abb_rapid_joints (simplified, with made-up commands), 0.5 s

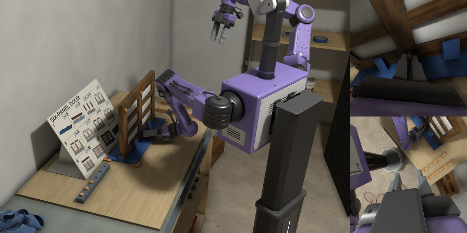R joints 156 43 61 100 3 -105 -6, 400 -122 1345, 0 34 -94, 100 0 1, 40. L joints 95 -4 29 92 -96 -113 -17, 548 170 899, 75 60 -27, 42 -76 -50, 14. Torso joints 830. Base. Camera -711 1219 1924, 62 -61 -49, -69 -72 3
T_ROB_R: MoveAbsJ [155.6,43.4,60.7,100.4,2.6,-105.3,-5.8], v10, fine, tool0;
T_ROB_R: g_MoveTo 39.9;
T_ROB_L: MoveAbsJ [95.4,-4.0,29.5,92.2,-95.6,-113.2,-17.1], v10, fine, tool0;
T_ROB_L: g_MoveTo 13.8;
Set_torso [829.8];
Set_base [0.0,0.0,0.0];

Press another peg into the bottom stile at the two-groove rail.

T_ROB_R: MoveAbsJ [155.5,43.3,60.7,100.3,2.6,-105.3,-5.8], v10, fine, tool0;
T_ROB_L: MoveAbsJ [95.5,-3.5,29.1,91.3,-97.0,-111.7,-18.1], v20, fine, tool0;
T_ROB_L: g_MoveTo 28.8;
